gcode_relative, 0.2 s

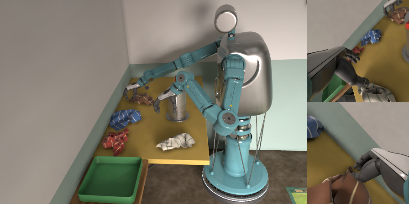R 757 -47 21, 27 4 -96, 95 17 28, 15, tips 15 32 124, 21 61 125, 4 62 125. L 413 344 174, 0 0 -100, -100 -1 0, 67, tips 15 -6 124, 24 -88 126, 6 -88 125. Base. Camera 175 1464 865, 23 -84 -48, -97 -22 -8

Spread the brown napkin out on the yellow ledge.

T1 G91 G1 X-1.0 Y-0.9 Z-0.5 A0.0 B0.0 C0.0 S8.5
T1 M100 (thumb) 0.0 2.5 -0.2
T1 M100 (index) 0.0 -3.1 0.1
T1 M100 (middle) 0.0 -3.7 0.1
T2 G91 G1 X0.0 Y0.0 Z0.0 A0.0 B0.0 C0.0 S67.0
